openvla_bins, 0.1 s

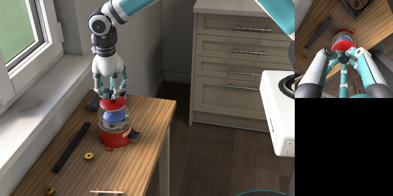R -121 -18 1098, 4 82 57, 91 20 -35, 23, tips 0 -19 146, 18 -6 146, 12 16 145, -12 16 146, -18 -6 145. Base. Camera 801, -4 -82 -57

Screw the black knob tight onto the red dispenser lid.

128 129 129 128 128 128 14 128 128 128 128 128 128 128 128 128 128 128 128 128 128 128 128 128 128
